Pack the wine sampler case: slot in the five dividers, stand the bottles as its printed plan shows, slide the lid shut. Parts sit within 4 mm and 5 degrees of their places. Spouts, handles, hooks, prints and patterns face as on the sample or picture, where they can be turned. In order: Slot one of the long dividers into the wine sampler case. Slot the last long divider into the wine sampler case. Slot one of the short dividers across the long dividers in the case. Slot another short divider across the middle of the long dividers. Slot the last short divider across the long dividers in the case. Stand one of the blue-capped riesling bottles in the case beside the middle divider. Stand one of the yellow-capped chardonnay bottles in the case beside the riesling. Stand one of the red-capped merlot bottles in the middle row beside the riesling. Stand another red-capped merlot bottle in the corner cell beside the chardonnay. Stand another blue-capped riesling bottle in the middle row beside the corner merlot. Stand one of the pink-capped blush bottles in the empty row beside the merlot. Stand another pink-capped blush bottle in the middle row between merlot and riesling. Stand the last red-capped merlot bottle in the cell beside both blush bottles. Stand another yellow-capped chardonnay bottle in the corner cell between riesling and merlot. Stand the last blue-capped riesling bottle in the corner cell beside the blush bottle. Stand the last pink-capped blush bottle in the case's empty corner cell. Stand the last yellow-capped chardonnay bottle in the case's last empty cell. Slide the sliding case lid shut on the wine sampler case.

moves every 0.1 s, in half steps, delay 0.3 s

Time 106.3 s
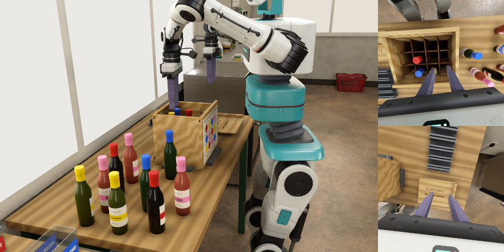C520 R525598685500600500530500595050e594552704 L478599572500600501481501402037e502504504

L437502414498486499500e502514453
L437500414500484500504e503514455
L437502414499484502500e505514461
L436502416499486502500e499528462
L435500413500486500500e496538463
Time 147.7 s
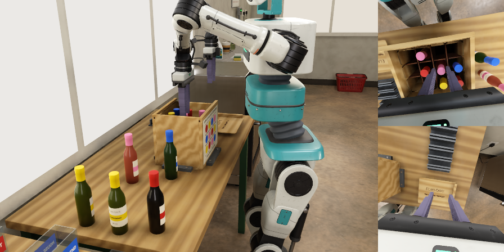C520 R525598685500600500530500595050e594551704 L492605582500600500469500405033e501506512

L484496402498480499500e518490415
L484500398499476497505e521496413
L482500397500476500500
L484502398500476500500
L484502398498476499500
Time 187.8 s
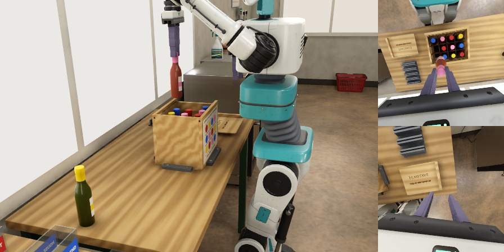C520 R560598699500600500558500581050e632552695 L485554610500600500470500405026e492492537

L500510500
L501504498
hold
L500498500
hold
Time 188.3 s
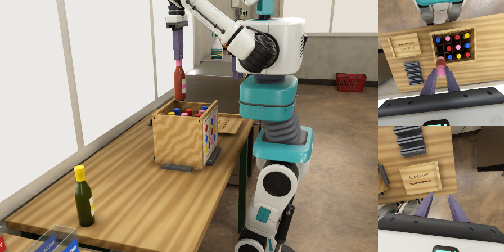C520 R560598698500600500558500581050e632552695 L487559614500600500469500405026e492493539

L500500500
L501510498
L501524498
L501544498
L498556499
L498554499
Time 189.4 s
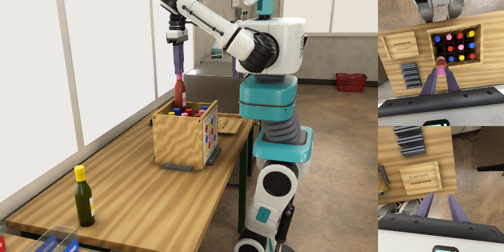C520 R560598698500600500558500581050e632551695 L487575614500600500469500405026e487499539

L500572500e488528512
L501574498e487530513
L501574498e489532514
L500570500e491532515
L500556500
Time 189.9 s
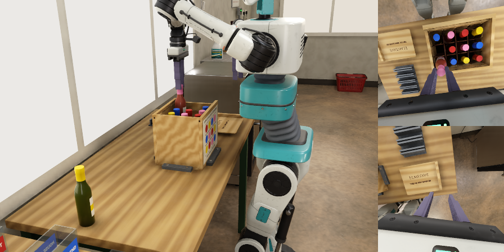C520 R560598698500600500558500581050e632552695 L487593614500600500470500405026e484506541

L500538500
L500526500
L501520498
L500510500
hold
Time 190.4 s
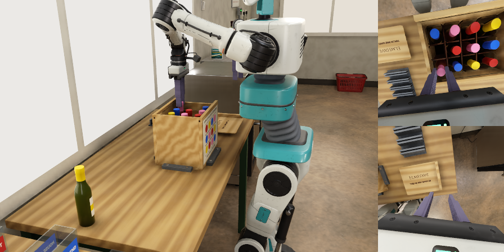C520 R560598698500600500558500581050e632552695 L487610614500600500469500405026e482513544

hold
L500502500500500500510
L500502500500500500507
hold
hold
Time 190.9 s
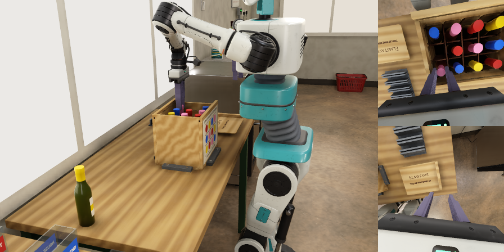C520 R560598698500600500558500581050e632552695 L487612614500600500469500405026e482514545

L501498498
L500484500
L498468499
L496452491
L491442476
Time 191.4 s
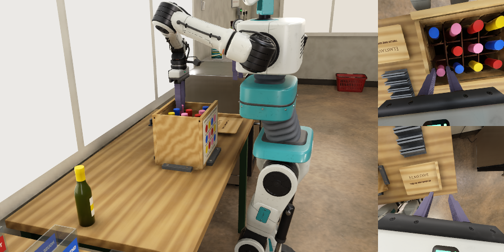C520 R560598698500600500558500581050e632552695 L487610613500600500469500405033e482513544

L477454452500496500500e496468444
L464474428500492500503e492474428
L458490415500488500500e489486417
L454498408498484499504e492494412
L454502405498480499500e496498412
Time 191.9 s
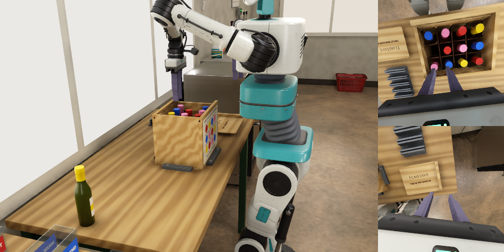C520 R560598699500600500558500581050e632551695 L482599603500600500472500404033e481506532

L455502406498480499500e501500412
L455500406500482500500e504502414
L455500406500482500500e509506417
L454502405497482501500e513512419
L455502406497482501504e510532416
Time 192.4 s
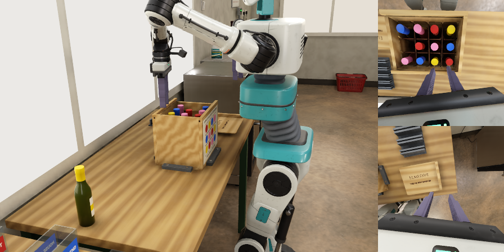C520 R560598698500600500558500581050e632552695 L470599577500600501489501401037e481506506

L454500408500480500500e514536418
L454502405498480499505e516544421
L454500405497482501500
L454500408499482502500
L454500408499482502500e526534444
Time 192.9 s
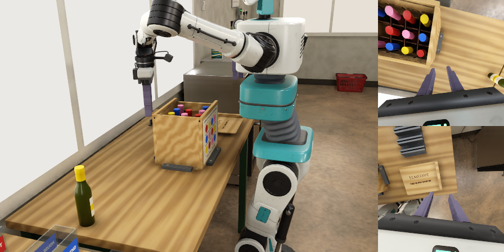C520 R560598698500600500558500581050e632552695 L457599551500600501508501400042e485514482

L454502405498480499500e525536450
L455502406498480499500e524528459
L454500408497482501504e525518466
L454500408499482502500e521514473
L454500408499482502505e518512478
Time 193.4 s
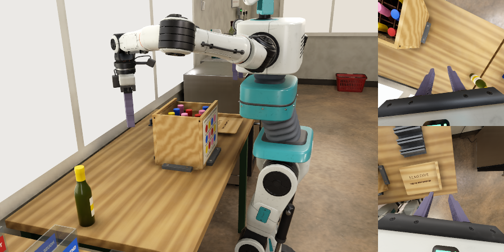C520 R560598698500600500558500581050e632552695 L444599524500600501526501403042e492523467

L454502405500482500500e515510483
L454502405500480500500e510514487
L455500406497480501500
L454502408497482501503
L453504410499486502500
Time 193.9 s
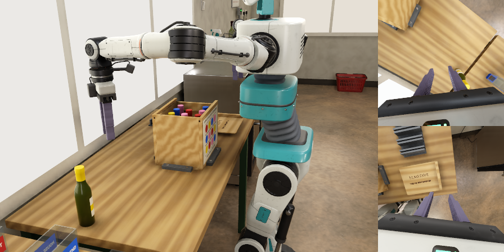C520 R560598698500600500558500581050e632552695 L432599498500600501543501410047e497527461

L456510414499490502500
L465520430
L475528452
L486524476
L495516492
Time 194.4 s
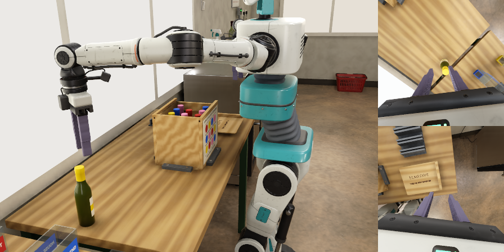C520 R560598698500600500558500581050e632552695 L420602474500600501553501415050e494530463

hold
L499502502
hold
hold
L501508503500498500495
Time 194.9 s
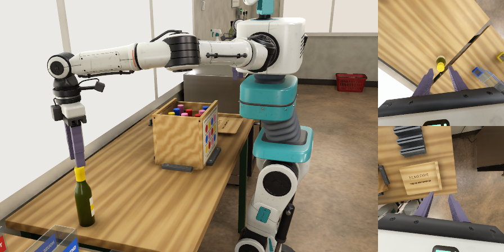C520 R560598698500600500558500581050e632552695 L419606471500600500553500415050e493531464

L502516504500498500489
L503526502
L502532501500500500486
L500528500
L500520500
hold
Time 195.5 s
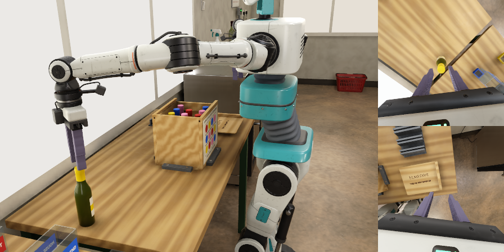C520 R560598698500600500558500581050e632552695 L419610471500600500554500416042e493533464

hold
L499500502500502500464
hold
hold
hold
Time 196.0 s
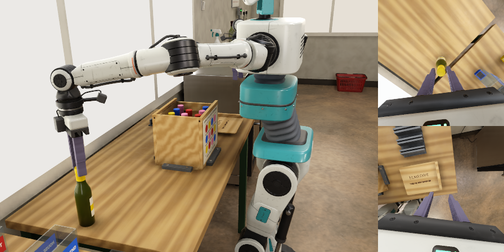C520 R560598698500600500558500581050e632552695 L419614471500600500554500416027e493533464

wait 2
L500484500
L502466501
L508442514500502500500
L518424529500504500500e515470490
L531428553500510500500
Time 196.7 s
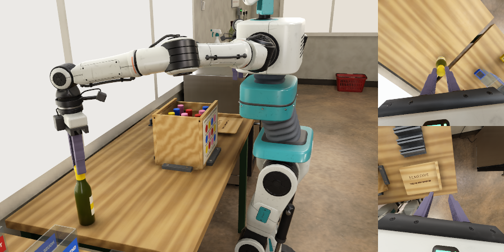C520 R560598698500600500558500581050e632552695 L419610471500600500553500415026e493533464

L545440573500514500500
L549448582500516500500
L551448583503516499500
L550448585503516499500
L551450586501518498500
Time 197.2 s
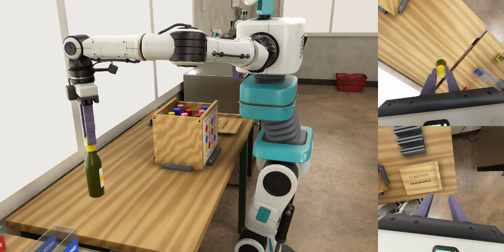C520 R560598698500600500558500581050e632552695 L428593487500600499544499410026e498527460

L551450586500518500500e496474511
L550448585500516500500e493470517
L551448583501516498500e488472521
L550450585501518498500e485470526
L550450585500518500500e484466530
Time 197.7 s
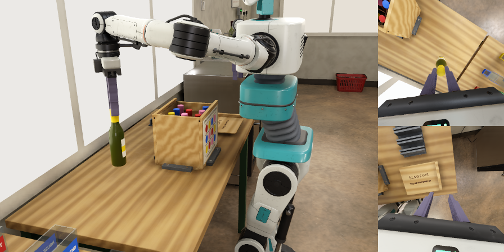C520 R560598698500600500558500581050e632552695 L442579511499600499529500404026e498522461

L551448583500518500500e486460536
L551448583501516498500e486458540
L549450582503516499500e485458545
L550454585502518501500e485458549
L551458586500518500500e485458556
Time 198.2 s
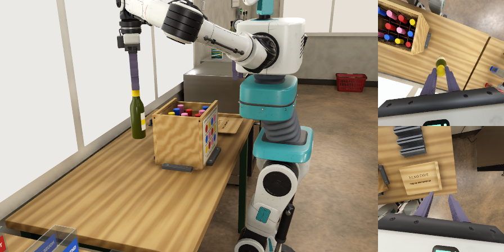C520 R560598698500600500558500581050e632552695 L456565534500600499513499401026e494512471

L552466589500516500500e487458562
L553474592502516501500e489462566
L554482593502516501500e489466570
L554490593501516498500e490470576
L554496593501518498500e493474579
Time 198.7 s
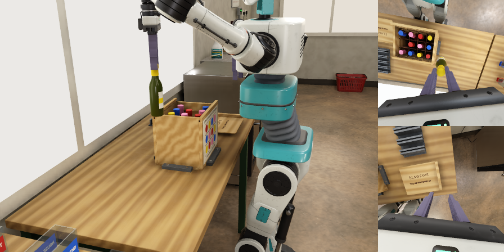C520 R560598698500600500558500581050e632552695 L470555559500600500497500400026e490500487

L554498593500518500500e496478581
L556496594502516501500e499480585
L557498592502516501500e505482586
L554498593500516500500e510486589
L554498590500514500500e514490590
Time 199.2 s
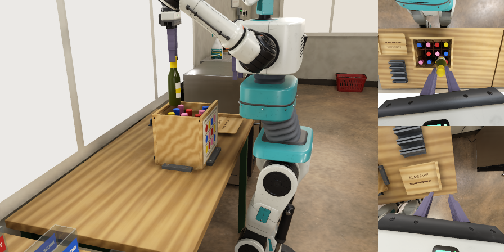C520 R560598698500600500558500581050e632552695 L486554585500600500480500402026e488493510

L547500579503508499500e516494575
L536504561503504499500e515498558
L521512536
L510520515
L502518504
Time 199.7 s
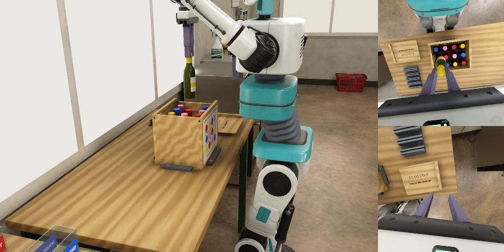C520 R560598699500600500558500581050e632552695 L499555608500600500470500405026e492491533

L500510500
L499504497
hold
hold
hold
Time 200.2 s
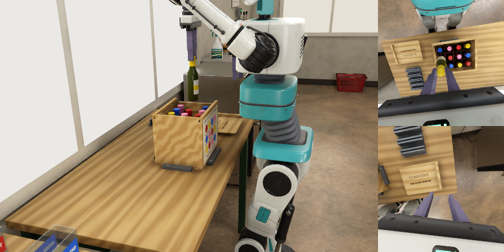C520 R560598698500600500558500581050e632552695 L501559610500600500470500405026e491492535

L499514502
L499532502
L498550499
L499562497
L501560498e490516508
L500552500e494512510
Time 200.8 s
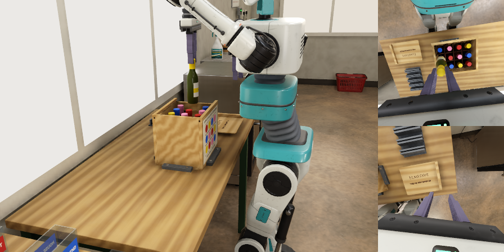C520 R560598698500600500558500581050e632552695 L500564610500600501470500405026e489494535

L500550500
L501558498
L500570500
L500580500
L500584500e490532522
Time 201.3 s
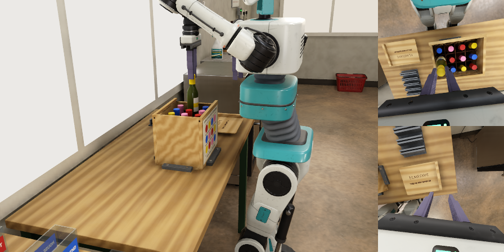C520 R560598699500600500558500581050e632552695 L500581610500600501470501405026e486500537

L500582500e491532523
L500568500e492530518
L501552498e495524516
L501536498
L501524498
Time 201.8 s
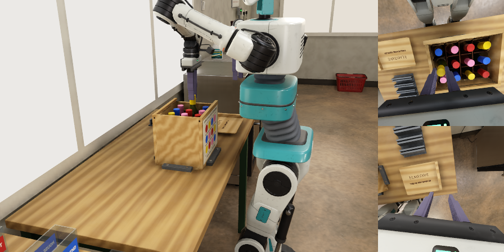C520 R560598698500600500558500581050e632552695 L500604610500600500470500405026e483509542

L500510500
L500502500
hold
hold
L500500500500500500510
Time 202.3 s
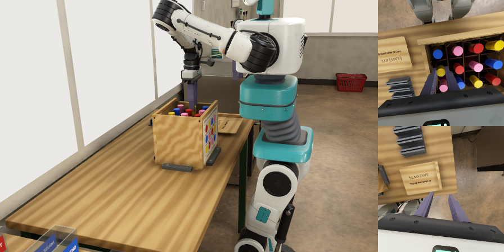C520 R560598698500600500558500581050e632552695 L500612609500600500470500405026e482512543

L500500500500500500507
hold
hold
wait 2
R495500501500496500500 L500492500
R484502504500488500500 L500480500
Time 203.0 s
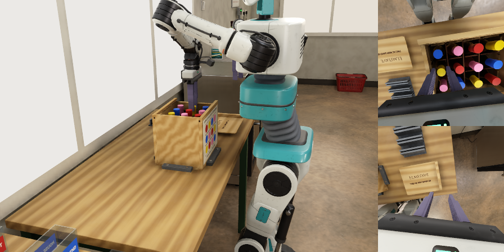C520 R560598698500600500558500581050e632552695 L500612609500600500470500405033e482512544

R474508505500478500496 L497462494
R464514506500468500500 L493444484
R463520508500466500494 L485444463500500500503
R465528507500472500500 L477462437e494474431
R469546505502480501500 L470482417498500499504e492482416
